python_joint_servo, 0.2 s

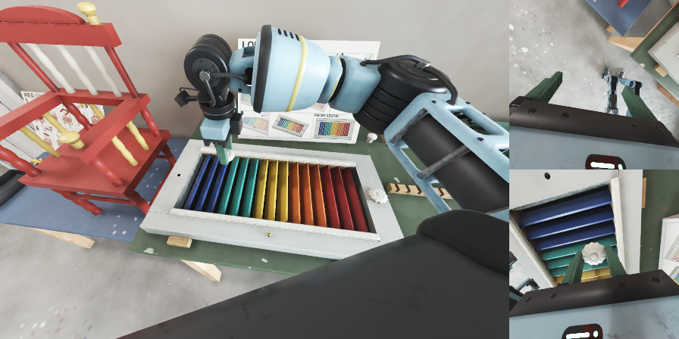R joints 124 17 -85 88 -88 96 6, 525 -37 946, 2 0 -100, 92 -40 1, 39. L joints 146 79 -89 131 112 -107 55, 341 351 1029, 0 0 -100, 0 -100 0, 110. Torso joints 365. Base. Camera 202 -21 1261, 61 -18 -77, -28 -96 0
right.servo_j([2.157, 0.290, -1.477, 1.541, -1.530, 1.675, 0.098])
right.gripper.move(0.039)
left.servo_j([2.556, 1.386, -1.547, 2.289, 1.959, -1.867, 0.964])
left.gripper.move(0.110)
torso.move(0.365)
base.move(0.000, 0.000, 0.000)

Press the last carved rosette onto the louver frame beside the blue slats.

right.servo_j([2.163, 0.106, -1.483, 1.384, -1.547, 1.668, 0.125])
right.gripper.move(0.030)
